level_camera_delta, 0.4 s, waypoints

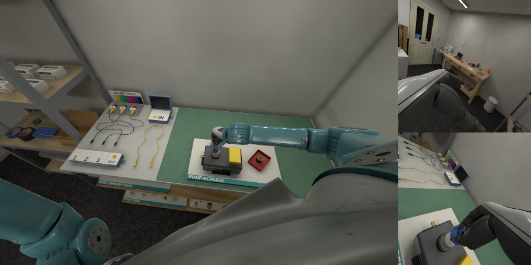R 85 581 398, 0 100 -1, -33 1 94, 10, tips 15 34 124, 21 60 125, 3 59 125. L -538 215 95, -68 48 55, 62 0 78, 96, tips 15 12 123, 21 -106 124, 4 -106 125. Base. Head -26 51. Camera 1573, 0 78 63, 100 0 0

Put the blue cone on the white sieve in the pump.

R501510498503500502490t500507498i500496499m501497499 L500500500 B500499500 E502500
